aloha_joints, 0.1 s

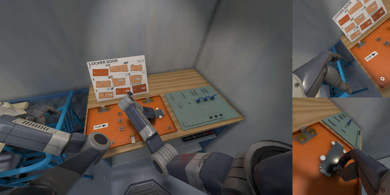R joints -34 37 9 62 -42 -111 102, 505 -101 35, 0 0 -100, 7 -100 0, 11, tips 15 34 124, 24 59 125, 6 59 125, -10 43 56, -22 42 51. L joints -12 50 55 113 -17 -114 -53, 448 351 222, 0 0 -100, -100 0 0, 96, tips 15 12 123, 21 -106 124, 4 -106 125, -13 -107 122, -28 -104 102. Torso joints 606. Base. Camera 112 -14 667, 67 -13 -73, -19 -98 0
[-0.201, 0.875, 0.959, 1.978, -0.292, -1.998, -0.932, 1.00, 0.015, 0.012, 0.123, 0.021, -0.106, 0.124, 0.004, -0.106, 0.125, -0.013, -0.107, 0.122, -0.028, -0.104, 0.102, -0.589, 0.650, 0.155, 1.089, -0.732, -1.929, 1.787, 0.11, 0.015, 0.034, 0.124, 0.024, 0.059, 0.125, 0.006, 0.059, 0.125, -0.010, 0.043, 0.056, -0.022, 0.042, 0.051, 0.606, 0.000, 0.000, 0.000]

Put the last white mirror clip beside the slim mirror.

[-0.201, 0.875, 0.959, 1.978, -0.292, -1.997, -0.932, 1.00, 0.015, 0.012, 0.123, 0.021, -0.106, 0.124, 0.004, -0.106, 0.125, -0.013, -0.107, 0.122, -0.028, -0.104, 0.102, -0.590, 0.646, 0.156, 1.083, -0.729, -1.921, 1.793, 0.00, 0.016, 0.044, 0.122, 0.023, 0.054, 0.123, 0.006, 0.055, 0.123, -0.011, 0.042, 0.056, -0.022, 0.042, 0.051, 0.606, 0.000, 0.000, 0.000]
